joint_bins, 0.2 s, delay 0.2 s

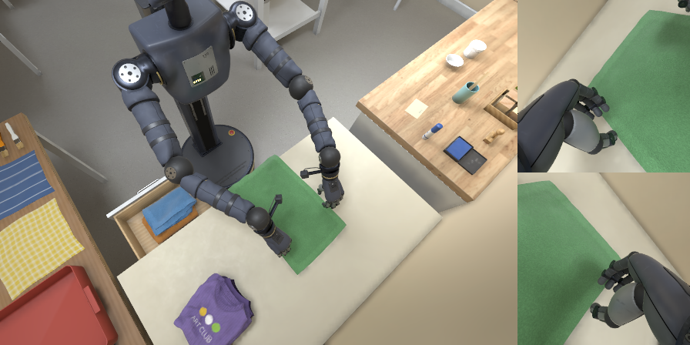R joints 64 12 -52 44 46 -60 7, 741 -141 865, -8 -2 -100, 96 27 -9, 32, tips 15 23 124, 21 70 126, 4 70 126, -13 71 122, -28 72 109. L joints 66 12 -58 47 49 -60 12, 732 111 869, -8 2 -100, -95 29 9, 32, tips 15 -23 125, 21 -71 125, 4 -71 125, -12 -71 121, -28 -73 109. Torso joints 700. Base. Camera 781 -292 1839, -29 26 -92, 64 77 2

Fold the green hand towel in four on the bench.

125 134 127 143 126 123 135 86 128 128 128 128 128 128 128 128 128 128 128 128 128 128 128 126 134 127 142 125 124 135 85 128 128 128 128 128 128 128 128 128 128 128 128 128 128 128 128 163 128 128
